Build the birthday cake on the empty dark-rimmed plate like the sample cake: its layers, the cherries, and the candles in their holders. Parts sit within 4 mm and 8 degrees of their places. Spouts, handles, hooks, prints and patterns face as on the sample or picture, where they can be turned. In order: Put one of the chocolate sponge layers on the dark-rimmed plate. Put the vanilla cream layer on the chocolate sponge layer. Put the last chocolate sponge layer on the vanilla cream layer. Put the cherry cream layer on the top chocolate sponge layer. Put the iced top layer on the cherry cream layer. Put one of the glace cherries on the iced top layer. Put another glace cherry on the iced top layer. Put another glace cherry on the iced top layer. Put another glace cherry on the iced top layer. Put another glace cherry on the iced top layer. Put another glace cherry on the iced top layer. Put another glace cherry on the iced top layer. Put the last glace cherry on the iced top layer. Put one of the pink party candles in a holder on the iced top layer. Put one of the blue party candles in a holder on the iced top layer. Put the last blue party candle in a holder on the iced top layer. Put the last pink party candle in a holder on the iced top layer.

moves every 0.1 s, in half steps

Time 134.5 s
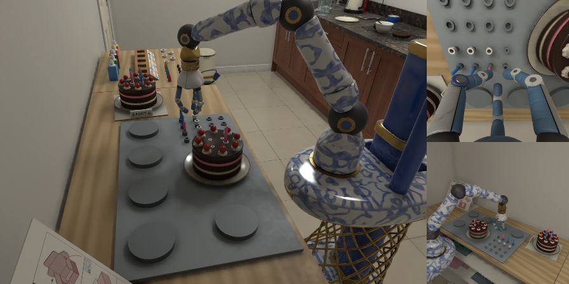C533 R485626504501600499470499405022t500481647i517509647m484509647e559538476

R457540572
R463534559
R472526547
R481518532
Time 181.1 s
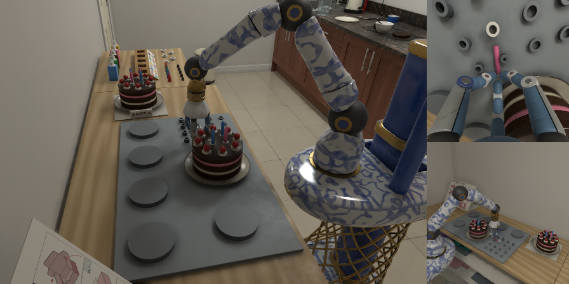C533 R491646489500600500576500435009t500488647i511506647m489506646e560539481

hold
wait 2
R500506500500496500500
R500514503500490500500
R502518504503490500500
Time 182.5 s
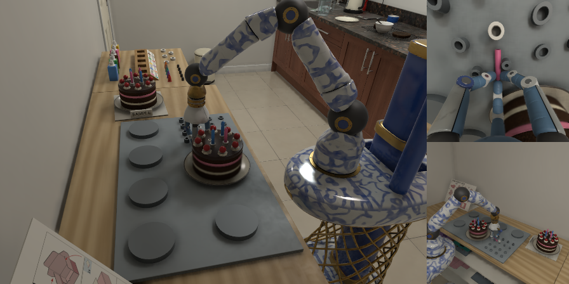C533 R491651489500600500580500440009t500487647i511507647m489506646e557541482

R494502483500508500500
R491502483500512500500
R487500482500518500500
R483500484500524500500i499500499
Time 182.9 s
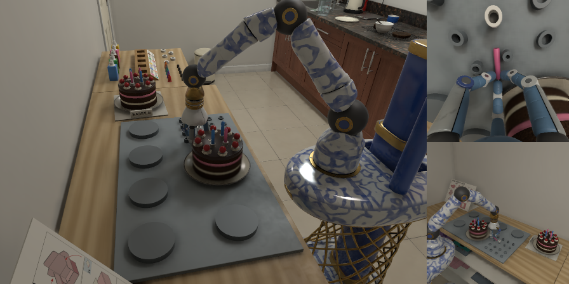C533 R489651486500600501576501435010t500487647i512506647m489506646e556541480

R478502482500530500500i498500499
R475502482500534500500
R473500482499530501500
R474500481499524501500
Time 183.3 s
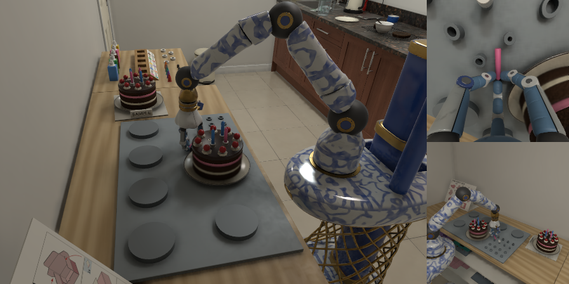C533 R484651482500600500557500418010t500488647i511507647m489506646e552543477

R474500481500516500500t500500499
R474500481
R474500484500502500500i498499499
R473500488
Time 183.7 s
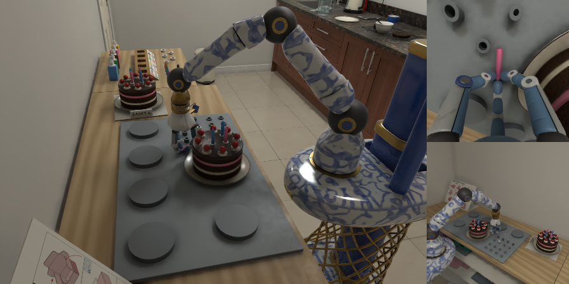C533 R478651478500600500550500413010t500487646i511507646m489506646e548546475

R476500494500498500500
R483500498500496500500
R489500500499496501500t500501500
R492498500499496501500i499498500
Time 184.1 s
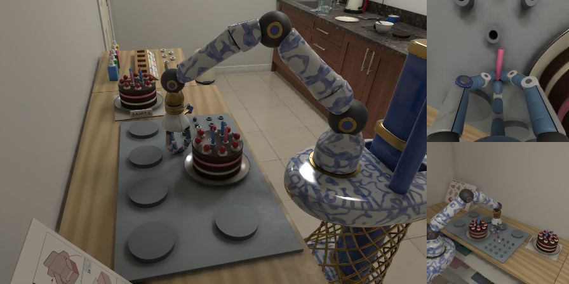C533 R474651477500600500552500415009t500487646i510507646m489506646e545549475

R494500500
Ri500498500
hold
Rt500501500
hold
Rt500496501i505501500m496503501
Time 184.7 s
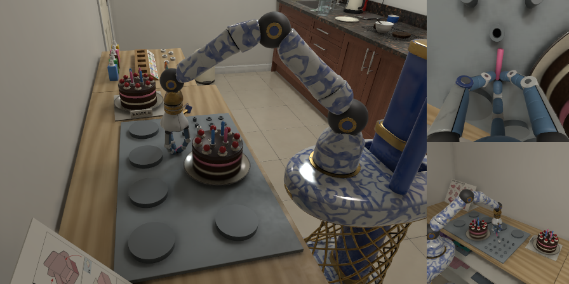C533 R473651477500600500553500415009t500487647i511506647m489506646e545549475

R500498500t500493500i507503499m495503500
R500494500t500494500i505502499m497502500
R500486500t500492500i507504500m494503500
R499476501500504500500t500490500i509506501m490506500
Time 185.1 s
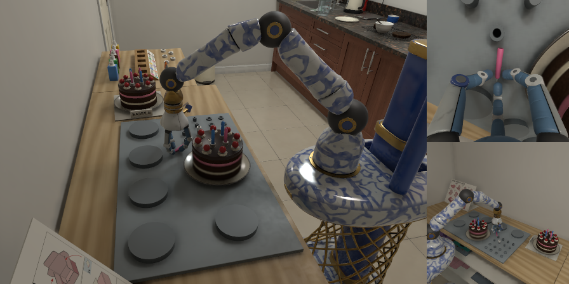C533 R473650477500600500553500415022t500480647i517509646m484509646e546549475

R492464503500512500500t500486500i513508501m486508500
R487462505500516500500t500484499i515509500m484509500
R489472503500512500500t500483500i516509500m484509500
R493484502500508500500t500486500i513508500m487508500
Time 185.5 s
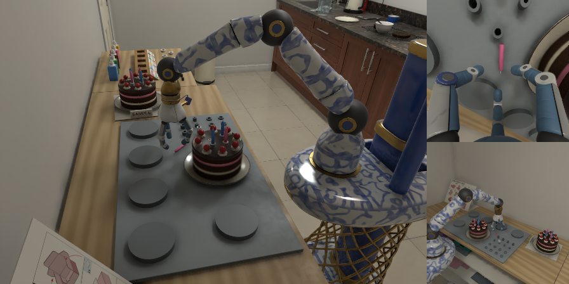C533 R471643478500600500545500411056t500463646i531517647m469518647e546547474

R497494500
hold
Rm498501500
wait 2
Rt500497501i502502501m497501501
Rt500489502i510506502m490506502
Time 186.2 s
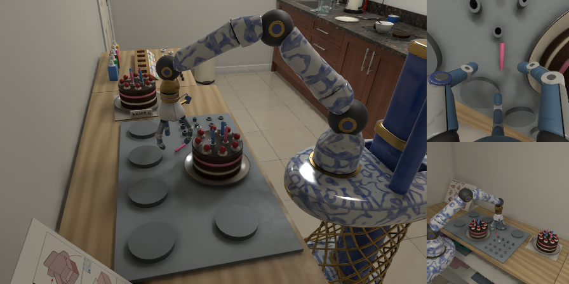C533 R471642478500600500543500410081t500451647i542524647m458524647e546547474

Rt500477502i520512502m480511502
Rt500473499i525514499m475514499
Rt500479498i520511498m481511498
hold
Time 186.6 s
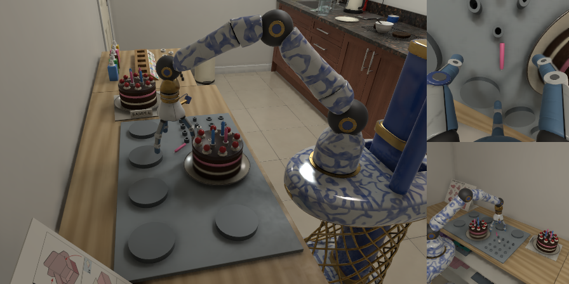C533 R471642478500600500543500410139t500423648i567539648m433538648e546547474

Rt500495499
hold
Rt500501500i499500500
R501496501t500511500i494497500m505497500
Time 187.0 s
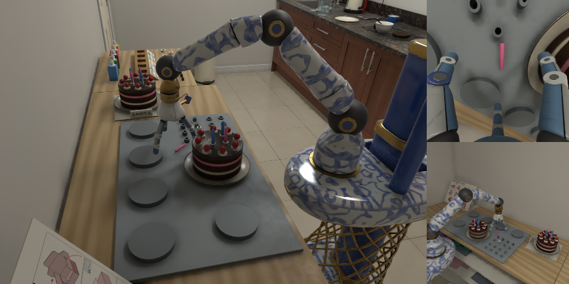C533 R471642478500600500543500410142t500418647i571541647m429541647e546547474

R503490500t500513500i490494500m510494500
R504488498t500510499i491495499m509495499
R506486500500498500500t500507499i492495499m509495499
R506486500t500505500i491495500m509495500
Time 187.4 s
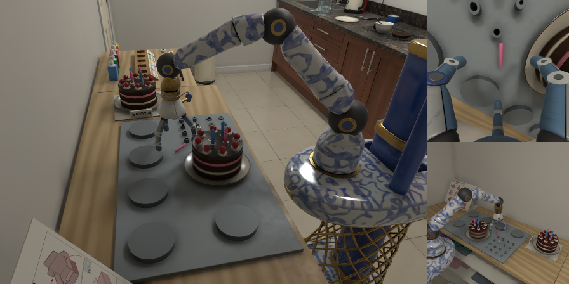C533 R471639477500600500544500410120t500432646i559534647m441534647e548546474

R506486500t500505500i490494500m510494500
R506488500t500505500i490494500m510494500
R507488501t500506500i490494500m510494500
R506494500t500507500i490494500m510494500
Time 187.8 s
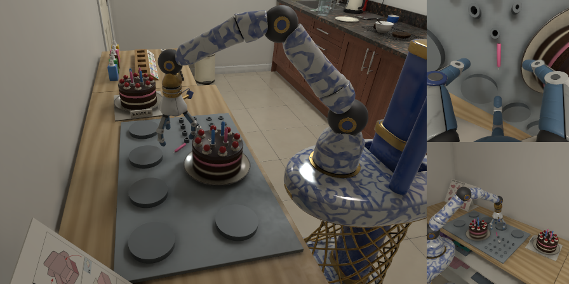C533 R473636477500600500544500410097t500439647i547527647m453527647e549544474

R503504500t500508500i490494499m510494498
R500512500t500509500i490494494m510494494
R500514500t500509500i490494490m510494490
R500514500t500508500i489494488m511494488
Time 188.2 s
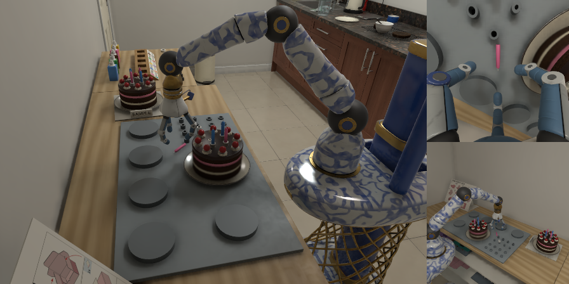C533 R473638477500600500544500410069t500450647i534519641m467519641e549545474

R500514500t500511495i490494492m510495492
R500514500t500512490i491495495m509495496
R500514500t500511488i492495498m508495499
R500514500t500511491i495497499m505497499
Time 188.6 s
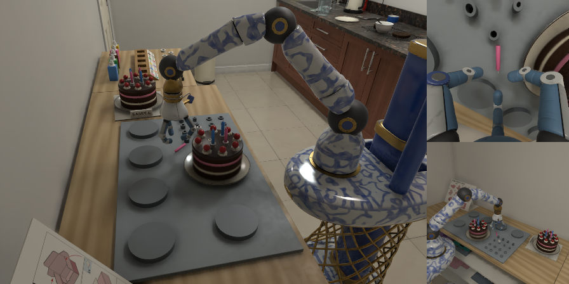C533 R473642477500600500544500410041t500465637i522513633m478513633e548546474

R500514500t500509496i496498500m504498500
R500516500t500507498m502499500
R500518500t500505499
R500520500t500504500
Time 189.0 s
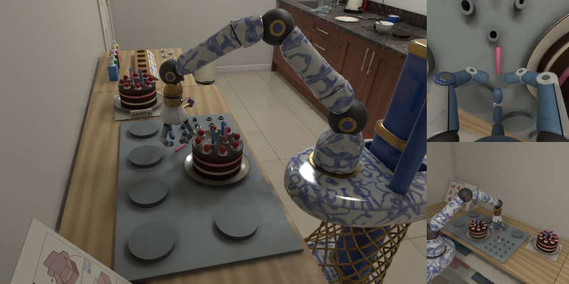C533 R473645477500600500544500410030t500474633i519511633m482511633e547547474

R500520500t500503500m501499500
R500514500t500504499i496498498m504498498
Rt500502500i499500500m499500500
Ri501500500m499501500
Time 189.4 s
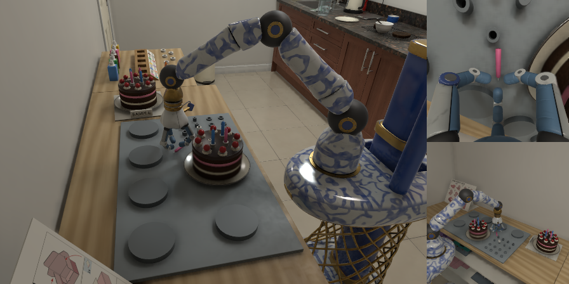C533 R473649477500600500544500410024t500479632i517510632m483510632e546548475

hold
R500500500
R500504500
R500512500
R500518500
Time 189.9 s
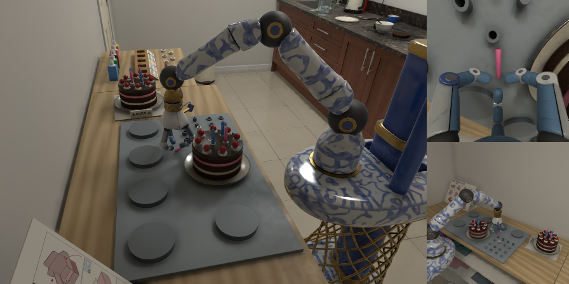C533 R473650477500600500544500410026t500479633i518510632m482511632e545549475

R501522499
R503520500
R501518501
R500512500
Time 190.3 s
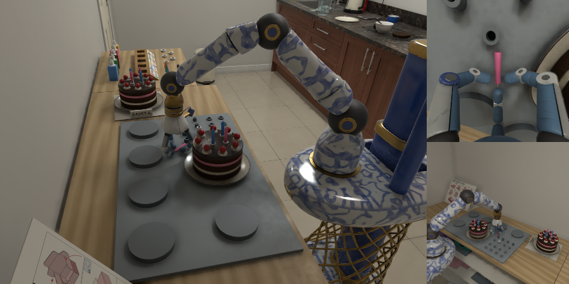C533 R473654477500600500544500410026t500479633i518510632m482511632e544550475

R500504500
hold
Rt500503500i497499500m502498500
Rt500505500i496498500m504498500
Ri496498500m504498500
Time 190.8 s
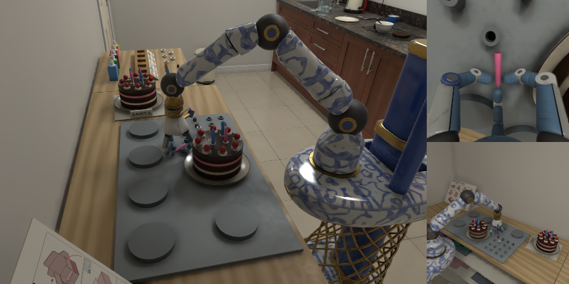C533 R473655477500600500544500410021t500482633i516509632m484509632e544550475

Rt500504500i496498500m504498500
Rt500504500i496498500m504498500
Rt500504500i496498500m504497500
Rt500504500i496498500m504497500
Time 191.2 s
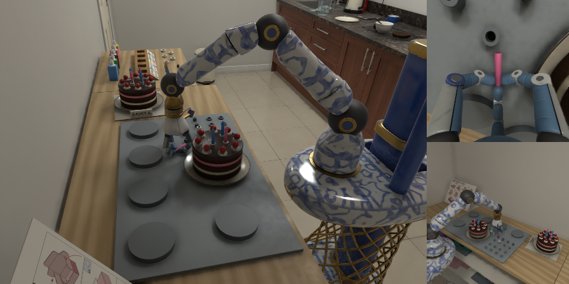C533 R473655477500600500544500410011t500487633i512507633m488507633e544550475

Rt500499500i499500500m500499500
Rt500501498i497498497m503498497
Rt500503497i496497496m504498496
hold
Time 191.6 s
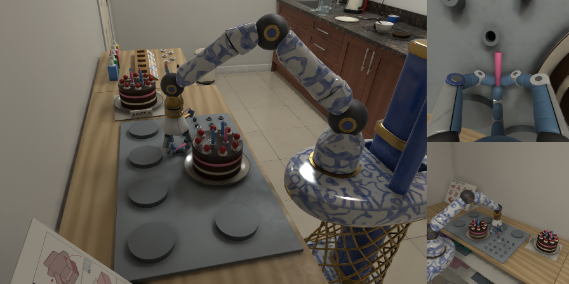C533 R473655477500600500544500410009t500487632i511506632m489506632e544550475

Ri497498498m504498498
hold
hold
hold
R500492500
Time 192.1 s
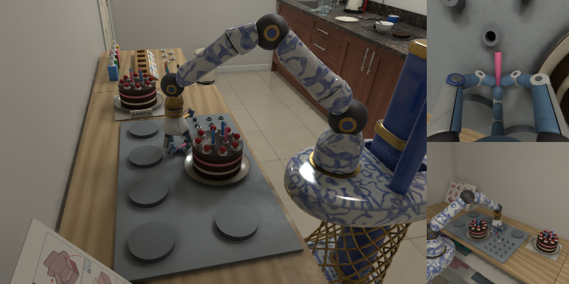C533 R473655477500600500544500410008t500488632i511506631m490506632e544550475

R500484500
R500480500
R500482500
R500482500
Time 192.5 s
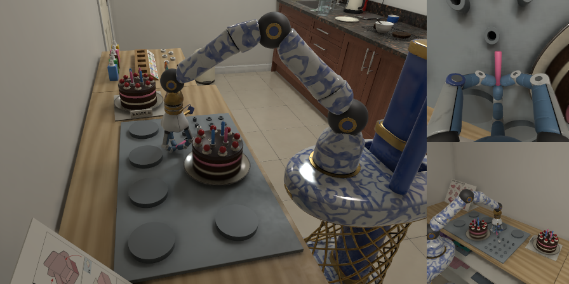C533 R473651477500600500544500410008t500488632i511506632m490506631e545549475

R500482500
R500482500
R500482500i497497498m502499499
hold
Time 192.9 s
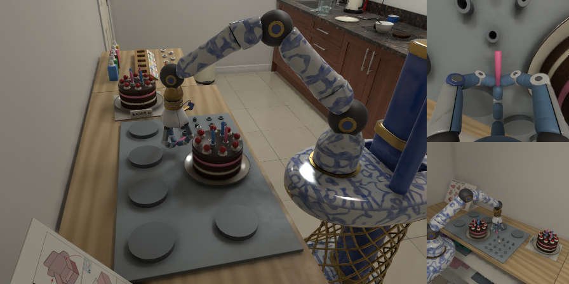C533 R473647477500600500544500410008t500488632i511506632m490506631e546548475

hold
R500500500
Rt500502500i498497499m501500499
hold
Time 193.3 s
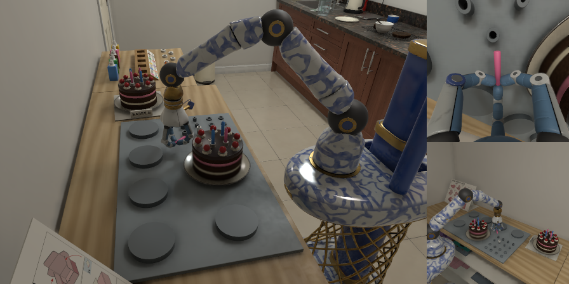C533 R473647477500600500544500410008t500488632i511506632m490506632e546547475

hold
R499496507496508507500t500501499i498498498
R497492511489518517500m501499500
R496490516485522522500
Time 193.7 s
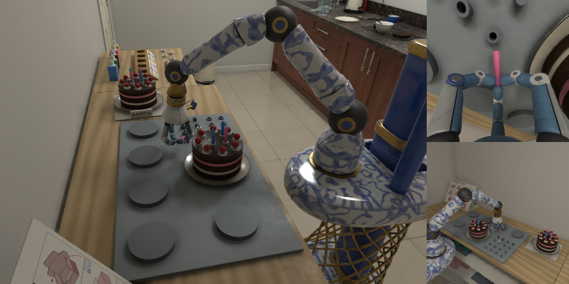C533 R472646479491599495536499407009t500487632i511506632m490506632e549545476

R495492517485524522500m500499500
R495492517485526522500
R496492516484526523500i499498499
R496492516484524523500
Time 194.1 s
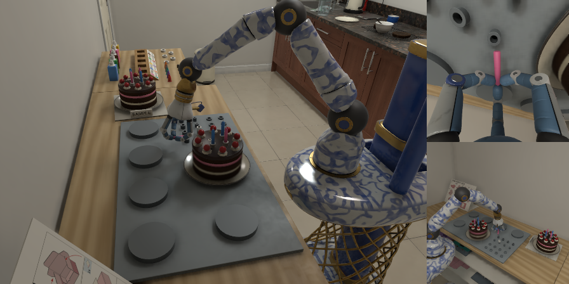C533 R471644482475596488520493402009t500487632i511506632m490506632e556541481

R493492516485524524500
R495492517485524524500i499499499
R496492516484526523500
R495492517484524523500
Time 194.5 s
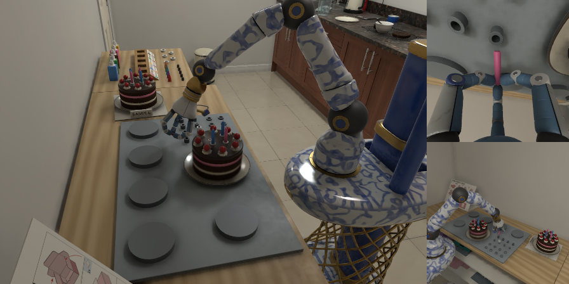C533 R469642486453587483501482402009t500487632i511506632m490506632e563539487

R493494516484524523500
R493496516484524523500
R495496514485524522500
R496502513486522520500
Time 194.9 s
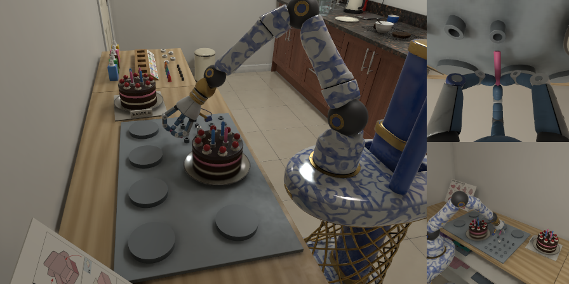C533 R467641489437576484487470406009t500487632i511506632m490506632e569541497

R496508510489516517500
R497514506493508510500
R499516501
R500510500m500501500
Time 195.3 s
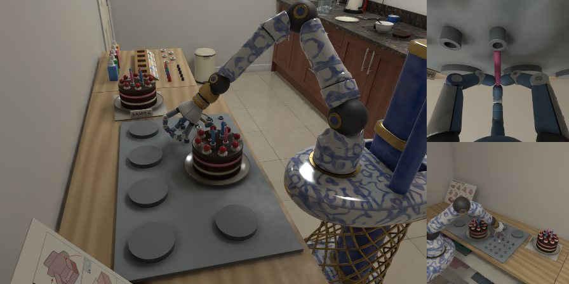C533 R467644490431571485484465408009t500487632i511506632m490506632e571546506

hold
hold
Ri498499499m501499499
hold
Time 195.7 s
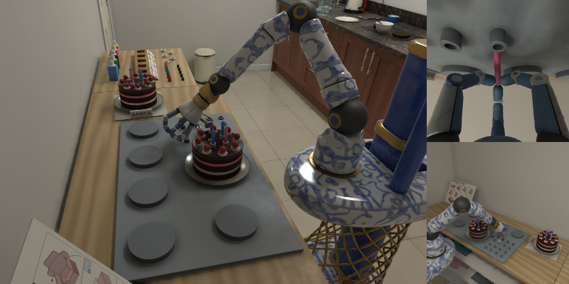C533 R467644490431571485484465408009t500487632i511506632m490506632e571546506

hold
R507500501
R513500501
R510500498
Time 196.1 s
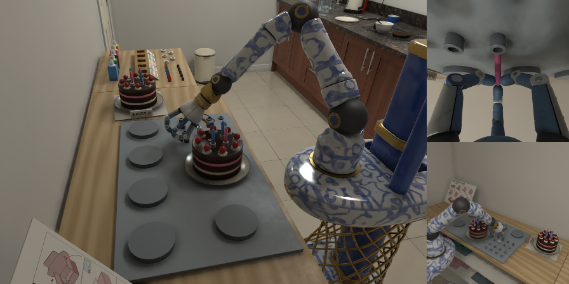C533 R468644491431571485484465408009t500487632i511506632m490506632e573546507

R504500498
R504498501
R509494503
R511490503
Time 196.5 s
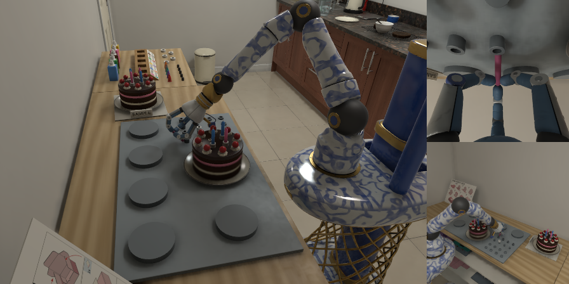C533 R469643491431571485484465408009t500487632i511506632m490506632e574546507

R513490501
R513492501
R513494504i499498499
R511494503m500500501
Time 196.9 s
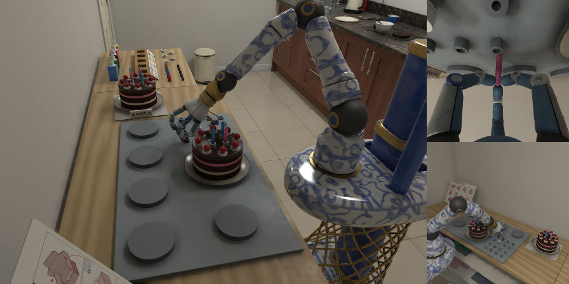C533 R473641491431571485484465408009t500487632i511507633m490506631e577544507

R511494503
R513496504
R513498504500500497500
R510502501504500484500
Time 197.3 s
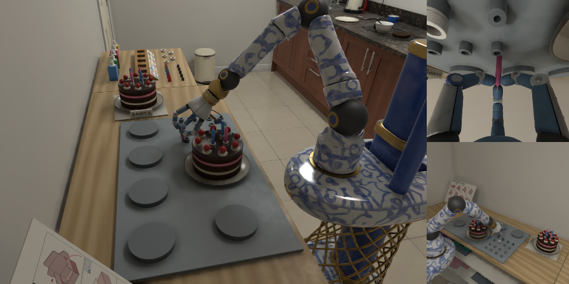C533 R475641492433573485483465408009t500487632i511507633m490506632e579543506

R504502498506500470500
R497498497508500466500
R497494500509500464500
R497496500509502464500e447492417
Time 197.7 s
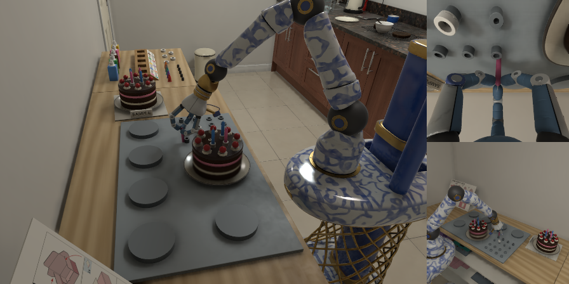C533 R476641492454588489476476406009t500487632i511507633m490506632e569536486

R497498500509502464500
R497500500509500464500
R499502501508500466500
R497502500508500469500
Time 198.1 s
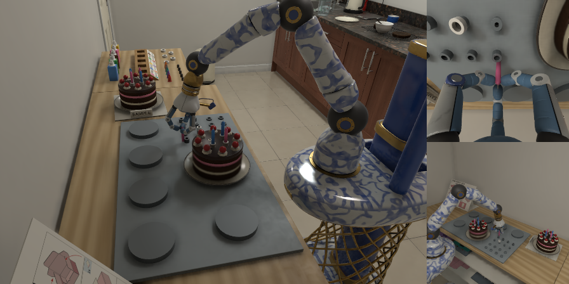C533 R476642492478597495471488405009t500487632i511507633m490506632e559538477

R497502500508500469500
R497502500508500469500
R499502499508500471500
R499502499505500483500i498497498m501500499
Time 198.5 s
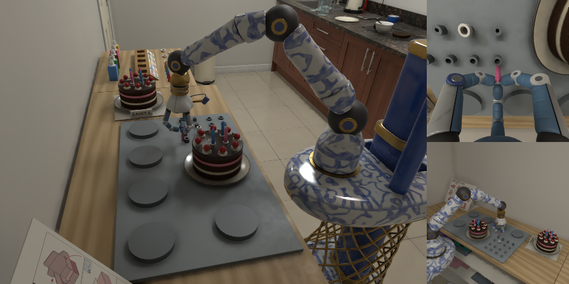C533 R476642492499600500470500405009t500488632i511506632m490506632e549544474

hold
Ri498498499
hold
hold
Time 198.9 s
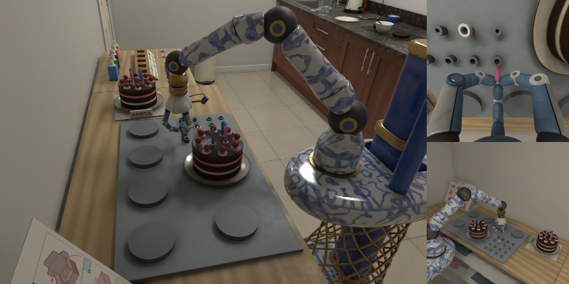C533 R476642492500600501470501405007t500488632i510506632m491506632e548545473

hold
R497500500500500494500
R496500499503500489500
R493502499504500487500
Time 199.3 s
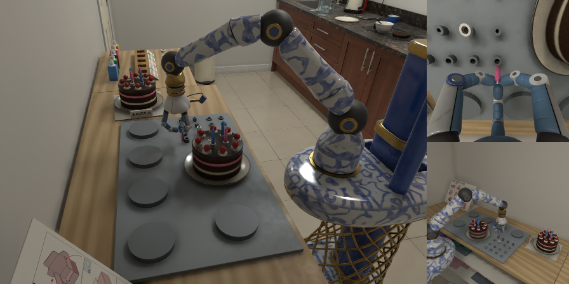C533 R476642492504600501470502405007t500488632i510506632m491506632e546547473

R490504499504500484500
R490504499502500483500
R491504497504500484500
R496502499503500491500
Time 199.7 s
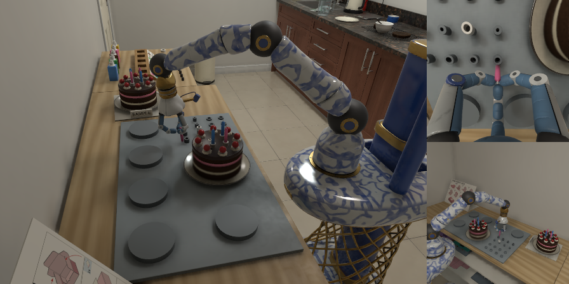C533 R474643492517598504471509405007t500488632i510506632m491506632e540554472

hold
hold
hold
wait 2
R500502500
